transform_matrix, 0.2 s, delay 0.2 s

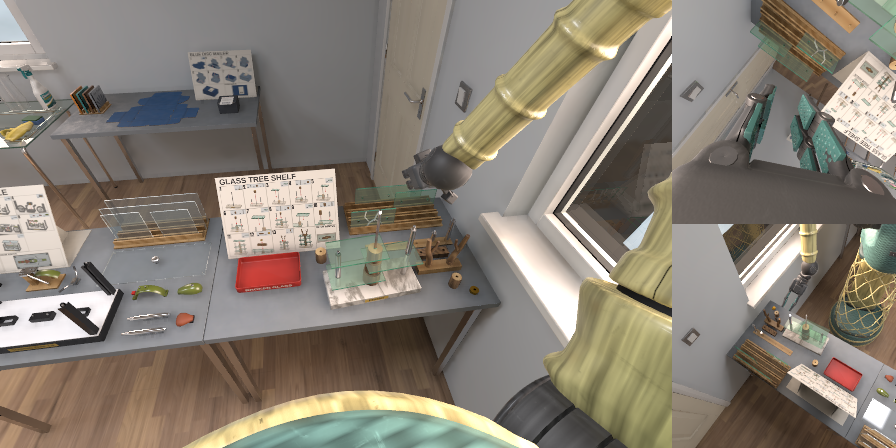R 654 -482 415, 71 -30 -64, 14 95 -29, 32. Base. Head -23 45. Camera 125 -33 894, 66 -27 -70, -38 -92 0
matrix: -0.693 0.142 0.707 0.654 -0.113 0.947 -0.301 -0.482 -0.712 -0.288 -0.640 0.415; gripper: 0.032
base: 0.000 0.000 0.000
head: -0.394 0.782

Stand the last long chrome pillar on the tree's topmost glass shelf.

matrix: -0.786 0.266 0.558 0.653 0.154 0.958 -0.240 -0.576 -0.599 -0.102 -0.794 0.376; gripper: 0.036
head: -0.392 0.782
